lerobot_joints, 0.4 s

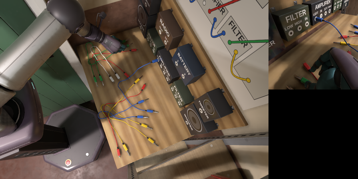R joints -25 79 26 82 71 -68 21, 581 275 58, 60 23 -76, 36 -93 0, 13, tips 15 27 125, 15 66 125, 6 43 75, -10 40 66, -21 39 59. Torso joints 840. Base. Camera 404 -233 892, 15 27 -95, 92 -38 4
{"j1.pos": -24.6, "j2.pos": 78.6, "j3.pos": 26.5, "j4.pos": 82.5, "j5.pos": 71.1, "j6.pos": -67.7, "j7.pos": 21.4, "grip.pos": 13, "thumb_x.pos": 15.2, "thumb_y.pos": 27.2, "thumb_z.pos": 124.6, "index_x.pos": 15.3, "index_y.pos": 66.1, "index_z.pos": 125.5, "middle_x.pos": 6.1, "middle_y.pos": 43.5, "middle_z.pos": 74.5, "ring_x.pos": -9.9, "ring_y.pos": 40.0, "ring_z.pos": 65.9, "little_x.pos": -21.5, "little_y.pos": 38.9, "little_z.pos": 59.4, "t1.pos": 839.7, "forward.pos": 0.0, "left.pos": 0.0, "turn_left.pos": 0.0}

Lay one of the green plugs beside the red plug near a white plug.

{"j1.pos": -26.0, "j2.pos": 85.8, "j3.pos": 25.4, "j4.pos": 73.2, "j5.pos": 70.6, "j6.pos": -66.0, "j7.pos": 19.6, "grip.pos": 13, "thumb_x.pos": 15.1, "thumb_y.pos": 27.8, "thumb_z.pos": 124.9, "index_x.pos": 14.8, "index_y.pos": 65.8, "index_z.pos": 125.7, "middle_x.pos": 6.0, "middle_y.pos": 43.4, "middle_z.pos": 74.6, "ring_x.pos": -10.0, "ring_y.pos": 40.1, "ring_z.pos": 66.6, "little_x.pos": -21.5, "little_y.pos": 39.4, "little_z.pos": 58.9, "t1.pos": 839.8, "forward.pos": 0.0, "left.pos": 0.0, "turn_left.pos": 0.0}
